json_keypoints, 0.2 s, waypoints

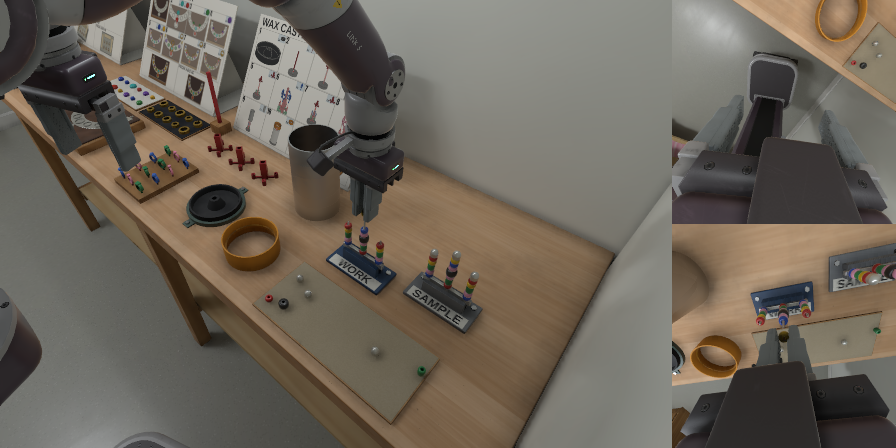R 517 -378 150, -1 0 -100, -34 -94 0, 13. L 347 -54 293, 0 0 -100, 0 -100 0, 94. Base. Camera 50 -518 592, 66 27 -70, 37 -93 -1
{"right": {"points": [517.6, -378.3, 270.0, 522.6, -362.5, 150.0, 511.4, -393.8, 150.1]}, "left": {"points": [347.4, -54.0, 413.0, 347.2, -110.8, 292.9, 347.2, 3.2, 293.1]}, "base": [0.0, 0.0, 0.000]}

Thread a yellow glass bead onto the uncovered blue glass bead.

{"right": {"points": [517.8, -378.0, 270.3, 522.8, -364.0, 150.3, 512.7, -392.3, 150.3]}, "left": {"points": [347.0, -53.8, 413.1, 346.8, -110.6, 293.0, 346.8, 3.4, 293.3]}, "base": [-0.1, 0.0, 0.000]}
